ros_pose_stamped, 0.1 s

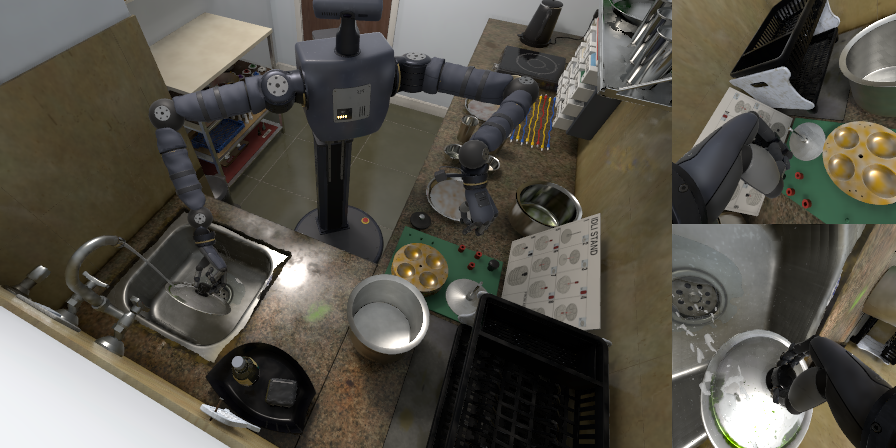R 457 -578 41, 63 -62 -47, 37 77 -52, 31, tips 15 27 124, 24 71 125, 6 74 125, -10 43 56, -22 42 51. L 585 208 244, 1 0 -100, -100 -9 0, 0, tips 21 -44 80, 17 -47 124, 6 -44 75, -10 -40 66, -22 -39 60. Base. Camera 1012 -303 1028, -56 16 -81, 26 96 1
right_pose: {position: {x: 0.4573, y: -0.5781, z: 0.0414}, orientation: {x: 0.066, y: 0.854, z: -0.332, w: 0.395}}
right_gripper: {position: 0.0307}
right_thumb: {thumb_x: 0.0152, thumb_y: 0.0268, thumb_z: 0.1240}
right_index: {index_x: 0.0242, index_y: 0.0706, index_z: 0.1254}
right_middle: {middle_x: 0.0060, middle_y: 0.0743, middle_z: 0.1251}
right_ring: {ring_x: -0.0101, ring_y: 0.0430, ring_z: 0.0559}
right_little: {little_x: -0.0217, little_y: 0.0415, little_z: 0.0512}
left_pose: {position: {x: 0.5853, y: 0.2084, z: 0.2442}, orientation: {x: 0.737, y: -0.676, z: 0.004, w: 0.000}}
left_gripper: {position: 0.0000}
left_thumb: {thumb_x: 0.0214, thumb_y: -0.0440, thumb_z: 0.0804}
left_index: {index_x: 0.0173, index_y: -0.0471, index_z: 0.1243}
left_middle: {middle_x: 0.0060, middle_y: -0.0435, middle_z: 0.0745}
left_ring: {ring_x: -0.0101, ring_y: -0.0400, ring_z: 0.0663}
left_little: {little_x: -0.0225, little_y: -0.0389, little_z: 0.0599}
base: {forward: 0.0000, left: 0.0000, turn_left: 0.000}

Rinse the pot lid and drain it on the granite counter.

right_pose: {position: {x: 0.4582, y: -0.5770, z: 0.0411}, orientation: {x: 0.071, y: 0.853, z: -0.328, w: 0.400}}
right_gripper: {position: 0.0158}
right_thumb: {thumb_x: 0.0180, thumb_y: 0.0546, thumb_z: 0.1140}
right_index: {index_x: 0.0219, index_y: 0.0545, index_z: 0.1212}
right_middle: {middle_x: 0.0058, middle_y: 0.0615, middle_z: 0.1214}
right_ring: {ring_x: -0.0102, ring_y: 0.0433, ring_z: 0.0557}
right_little: {little_x: -0.0212, little_y: 0.0413, little_z: 0.0514}
left_pose: {position: {x: 0.5851, y: 0.2087, z: 0.2443}, orientation: {x: 0.737, y: -0.676, z: 0.004, w: 0.000}}
left_thumb: {thumb_x: 0.0213, thumb_y: -0.0440, thumb_z: 0.0804}
left_index: {index_x: 0.0170, index_y: -0.0479, index_z: 0.1248}
left_middle: {middle_x: 0.0058, middle_y: -0.0440, middle_z: 0.0740}
left_ring: {ring_x: -0.0101, ring_y: -0.0400, ring_z: 0.0662}
left_little: {little_x: -0.0221, little_y: -0.0389, little_z: 0.0602}
base: {forward: -0.0001, left: 0.0000, turn_left: 0.000}
